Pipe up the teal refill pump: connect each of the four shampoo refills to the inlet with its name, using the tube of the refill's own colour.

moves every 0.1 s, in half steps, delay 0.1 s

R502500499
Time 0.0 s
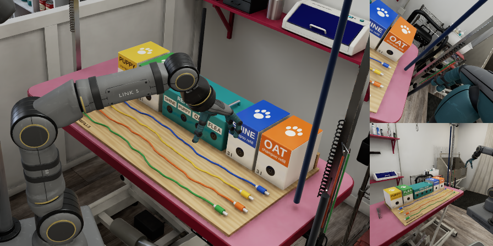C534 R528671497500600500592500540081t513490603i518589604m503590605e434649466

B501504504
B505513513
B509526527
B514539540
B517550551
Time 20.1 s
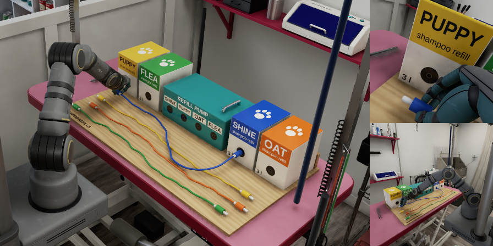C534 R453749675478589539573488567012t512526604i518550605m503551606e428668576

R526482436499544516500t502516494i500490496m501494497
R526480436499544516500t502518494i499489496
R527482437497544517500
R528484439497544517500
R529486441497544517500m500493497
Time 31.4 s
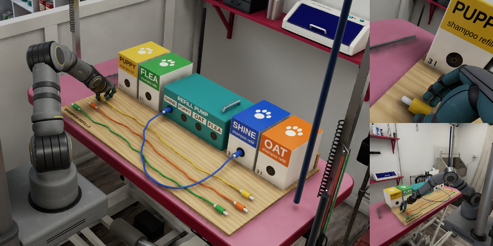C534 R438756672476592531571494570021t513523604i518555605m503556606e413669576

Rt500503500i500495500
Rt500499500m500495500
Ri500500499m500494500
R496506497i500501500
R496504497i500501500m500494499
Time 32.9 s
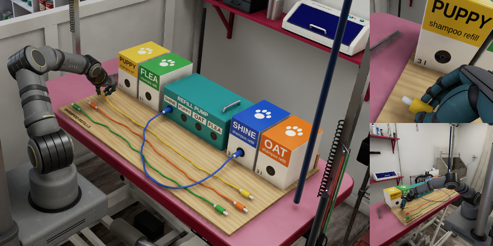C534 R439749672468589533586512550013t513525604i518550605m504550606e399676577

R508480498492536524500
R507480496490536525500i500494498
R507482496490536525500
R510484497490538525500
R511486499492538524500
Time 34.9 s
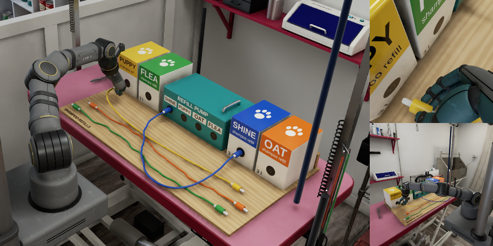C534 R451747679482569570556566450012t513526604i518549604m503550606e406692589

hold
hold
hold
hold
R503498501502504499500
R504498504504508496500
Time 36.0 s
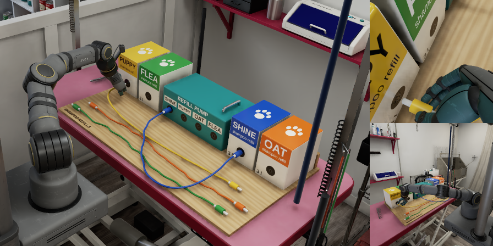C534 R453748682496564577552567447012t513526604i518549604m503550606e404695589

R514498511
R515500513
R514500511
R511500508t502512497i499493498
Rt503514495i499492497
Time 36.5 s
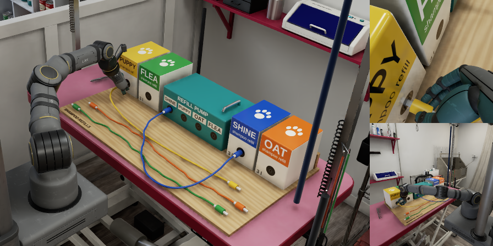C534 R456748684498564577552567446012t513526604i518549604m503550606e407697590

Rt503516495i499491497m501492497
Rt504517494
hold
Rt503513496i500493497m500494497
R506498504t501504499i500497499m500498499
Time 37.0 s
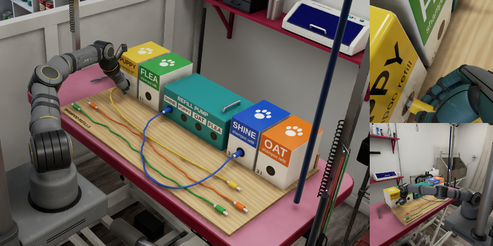C534 R456748684498564577552567446011t513526604i517549605m504551606e408697591

R507498505t500499500i500501500m500501500
R507498505t500498500i500501500m500501500
R504500503t501498500i500502500m500501500
R488502490497494504500t500497500i500502500m500502500
R476504479495490507500t500497500i500503500m500503499
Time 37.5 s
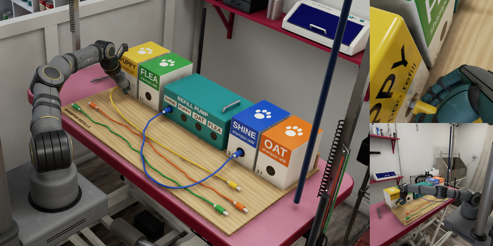C534 R457748685498564577552567446016t512524604i518552605m503553606e409697591

R468504471492486511500t500498500
R469504473492486511500t501500500
R479502481493490508500t500501500
Rt500502501i500499501m500497500
R502500499t500504501i500497501m500495500
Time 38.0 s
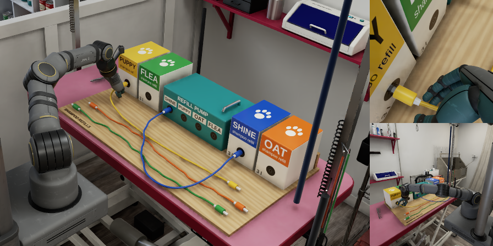C534 R450749680487567573552567448020t512522604i518554605m503556605e405693589

R505498502i500496500m500495500
R505498502t500505500i500493500m500495500
R504498503t500505500i500494500m500495500
R507500505t500505500i500494500m500495500
R511500508t500505500i500493499m500494500
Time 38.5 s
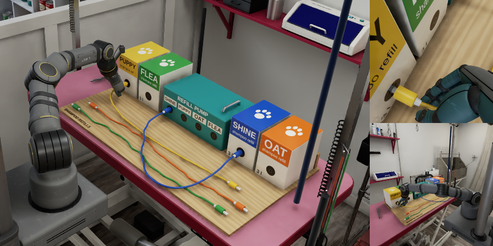C534 R451749680487567573552567447007t513528605i518548606m503548606e406693589

R515498513t500505500i500498499m500494500
R519498515t500506500i500499499m500494500
R520498517t501502499i500497499m500498499
R522498518t501507497i500492498m500498498
R521496516t502512496i500488497m500497498
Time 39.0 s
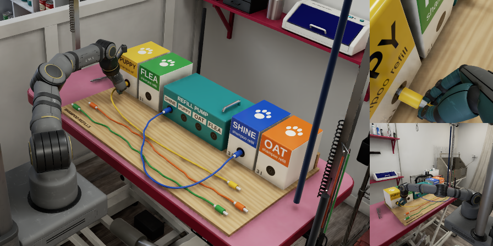C534 R453749683487568572552567447000t512533605i517546606m503541605e410695591

Rt502516494i499487495m500496498
Ri499487495
hold
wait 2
R513496503t504514495m501498499
R510496502t503507497i501494497m500504500
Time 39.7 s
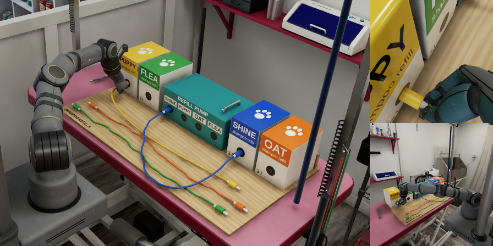C534 R453749684486568572552567447000t510534604i516545606m503539604e412696591

R506496499t503493500i502509501m500515502
R507496496t502484500i501516499m499521501
R509490491t502482500i501518499m500515500
R511484481501500497500t501488500i501517499m501511500e481490494
R516472461498494496500t500495500i501507499
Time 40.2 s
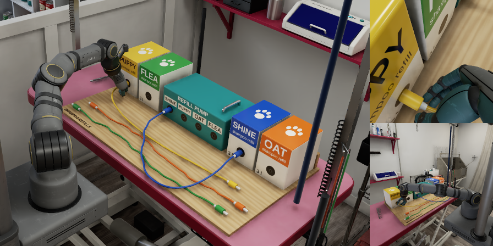C534 R454748683487567573552567447024t512521604i517558605m503557605e411695591

R529466436497488495500i500501500
R551470414494478492500i500498500m500501500
R564478401489470487500i500498501
R574484394488466486500e494446470
R576486393486464485500
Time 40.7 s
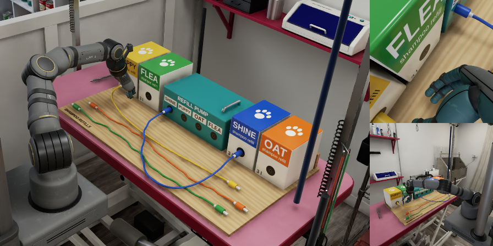C534 R462743669482570569561563452035t513516604i518563605m504563605e405685585

R576486393487464484500
R577486394486464485500
R577486394487464484500
R577486394487464484500
R576486393487464484500e532456470
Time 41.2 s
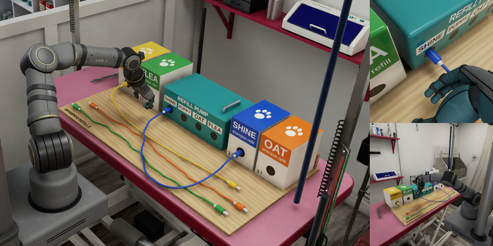C534 R478740645474579556580550466034t513516604i518563606m504563605e408673578

R574488394487464487500e537460470
R575488395487464487500e541464470
R575490395487464484500
R575492395487464484500
R575494395487464484500
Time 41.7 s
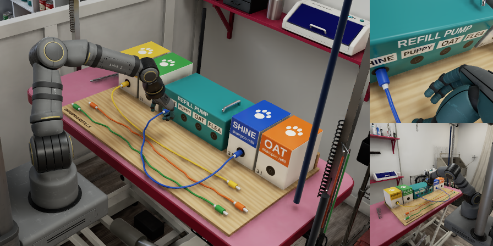C534 R495738621470587540592538487034t513516604i518563606m504563605e417663571

R573494396484466481500
R572494397480466479500
R569496401478466478500
R569498401478468478500e538490477
R569498401479468477500e537490475
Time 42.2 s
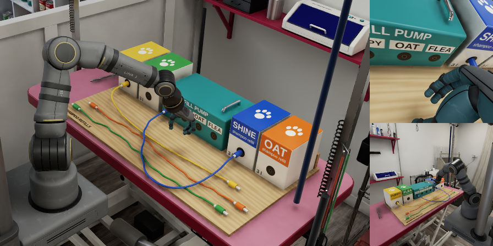C534 R512737597475595521597524509034t513516604i518563606m504563605e428657563

R569500401479468475500
R569500401479468475500
R569502401479468475500
R569504401479466477500
R568504399479466477500
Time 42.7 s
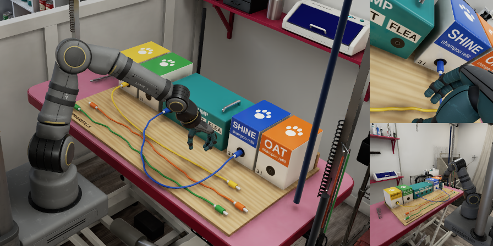C534 R528737574491600501595509530034t513516604i518563606m504563605e437655556

R568504399479468477500
R568504399479468475500
R568504399479468475500e549510469
R566506400479468475500
R560516410479468477500
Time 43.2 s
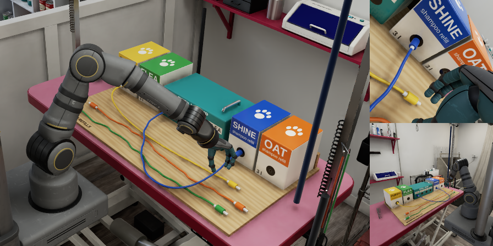C534 R544738551511598485585498553034t513516604i518563606m504563605e449656547

R551528423480470479500
R537536448483476484500
R521536471487482488500
R511526490494490492500
hold
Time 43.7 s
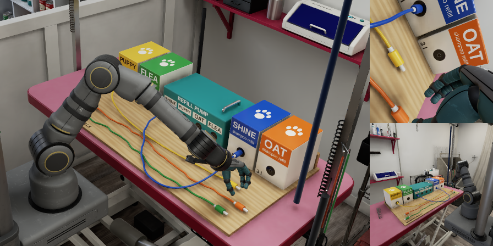C534 R555743536529593476572495569034t513516604i518563606m504563605e459660542

hold
hold
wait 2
R498500501
R497500504
hold
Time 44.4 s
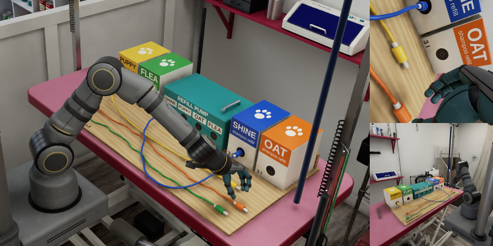C534 R555745535531592476571494571034t513516604i518563606m504563605e460660541

R501498502
hold
hold
R500500500
R502510499t500501500i500498500
R504526498498498501500t500506499i500495499m500498499
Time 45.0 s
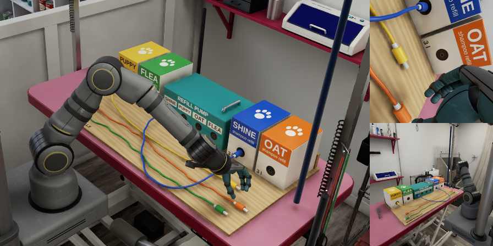C534 R555745536531592476571494571034t513516604i518563606m504563605e460660541

R506542495t500502500i500497500m500498500
R508550494t500504500i500497500
R510550493t501508499i500494499m500497500
R508544494t500503500i500495500m500496500
R506530495t500503500i500496500m500495500
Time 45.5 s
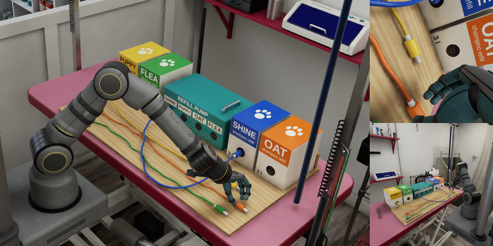C534 R556753535531592476570495571025t513522604i518557605m504560605e465664541

Rt499502500i500497500m500496500
Rt500503500i500496500m500495500
Rm500495500
Rt500498500i500501500m500495500
Rm500495500
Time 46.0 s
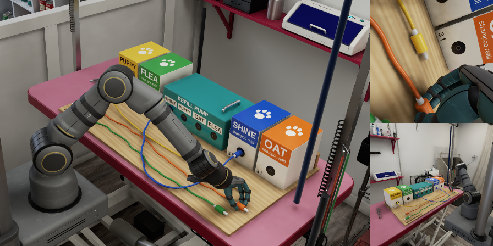C534 R557757534532592476570494571016t513525604i518553605m504553605e467665541

Rt500505499i500496499m500499499
R499502498t501513497i500491498m500498499
R499494498498498501500t502520494i500487496m500496498
R499484498496496502500t502517494m500494497
R500474500494490501500t501516494i499487495m500493497
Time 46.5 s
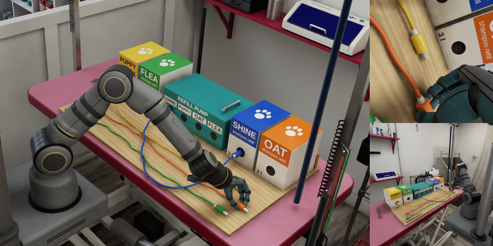C534 R557756534532592476570495572013t513527604i518552605m504552605e467665541

R502468504487480500500t501511497i499491497m500495498
R504470507482470500500
R505472511478464500500
R509474513478462500500
R509478518478462500500
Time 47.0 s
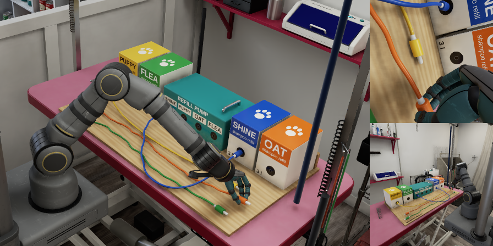C534 R558750535536589472557503582013t513526604i518551605m503551605e465664541

R513480521479462502500
R513480522479462502500
R513480522478462500500
R512482523478462500500
R512484523478462500500
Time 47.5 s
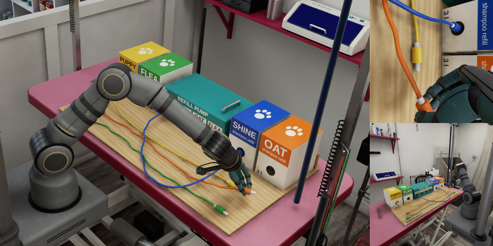C534 R560746539544584469530518594013t513526604i518551605m503551605e466665543

R513488522478462500500
R513490522478462500500
R515492526478462500500
R516496528478462500500
R517500530478462500500t499513496e518526518
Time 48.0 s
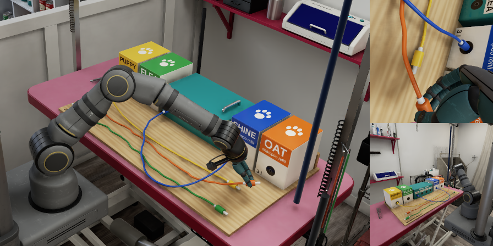C534 R563743544554579469502535594013t514526604i518551605m503551605e468668546

R518502527478462500500e518528518
R518506527478462500500e520528517
R518508527478462500500
R518512527478462500500
R517512525478462500500
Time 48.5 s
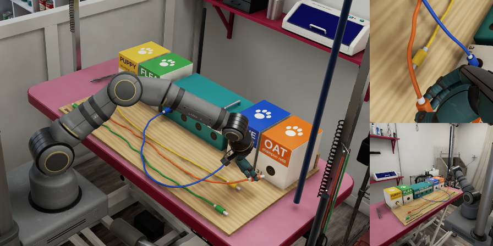C534 R568743551562574473475551583013t513526604i518551605m503551605e472674549

R518514522478462500500
R519516520479462499500
R518518518480464501500
R514516515482468500500
R513510512487476500500
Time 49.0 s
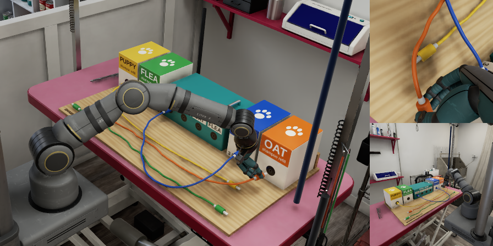C534 R572747556569570481454563562013t513526604i518551605m503551605e477681551

R508506507491486500500
hold
hold
R500500500500498500500
hold
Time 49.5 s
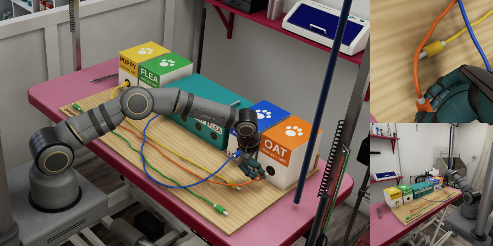C534 R574748558571569484447567552013t513526604i518551605m503551605e479685551

hold
R500498500
hold
hold
R499498498
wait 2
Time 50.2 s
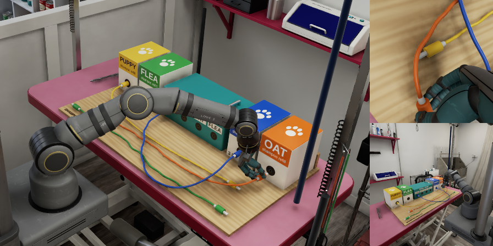C534 R574748558571568484447567552013t513526604i518551605m503551605e479685551

hold
R504500504501496497500
R512500510504492496500
R515500513506490495500
R516498514506492495500
R516498514
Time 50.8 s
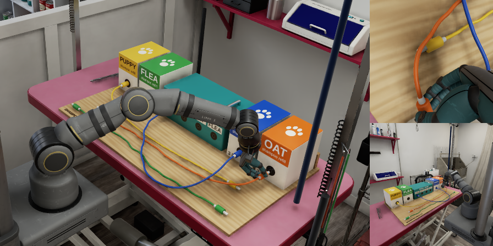C534 R576748560573567489446567551013t513526604i518551605m503551605e479685550

R516500514
R514500515500498500500
R513500512
R510498511t500514495i499490497
Rt500516495i499489497m501494498
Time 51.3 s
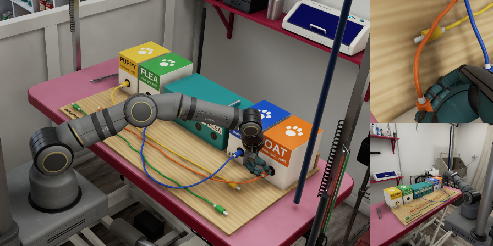C534 R578748562574567491446567551012t513526604i518551605m503551605e482690549

Rt500517494i499487496
Ri499487495
Rm500493497
Rt499512496i499490496m500495498
R504500504t500504499i500497499m500498499
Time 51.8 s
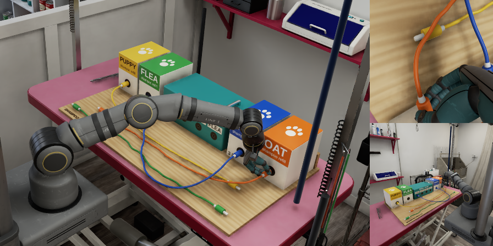C534 R579748563574567491446567551012t514527604i518551605m504552605e482691549

R508500507t500499500i500501500m500501500
Rt500499500i500501500m500501500
R504498503t499498500i500502500m500502500
R487500487498504501500t499498500i500502500m500502500
R472502471497508504500t499497500i500503500m500504500
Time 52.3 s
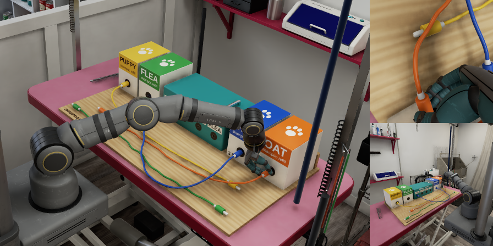C534 R579748563574566491446567551017t514525604i518554606m504554605e483692549

R463504462496510504500t500498500
R466504463496510504500i500503500
R478502478t500499500m499501500
Rt499502501i499496500m499497500
R500500500498502501500t499504501i499494500m499495500
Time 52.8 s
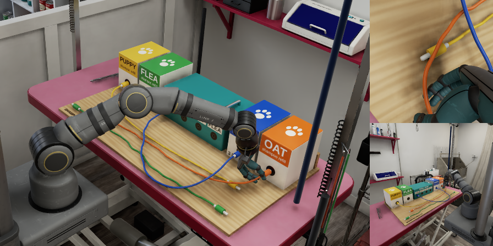C534 R573749557572568485448567553023t513523604i518558606m504557605e478683550

R504498503i500493500m500495500
Rt500506500i500493500m500495500
R504498503t500506500i500493500m500495500
R504500504t500506500i500493500m500495500
R510500511t500506499i500494499m500494499
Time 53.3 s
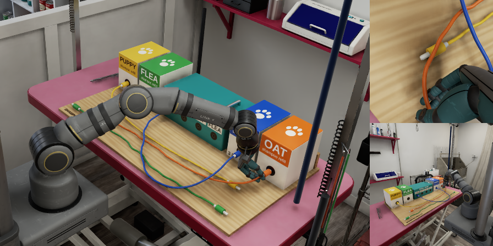C534 R574749557572568484448567552006t513530605i518547606m503550606e478684551

R516500514t500506500i500492498m500499500
R520500517t500506500i500493498
R521498521t500504499i499497499m500499499
R523498524t500509497i498492498m500495499
R518500522t500514494i498489496m500493498
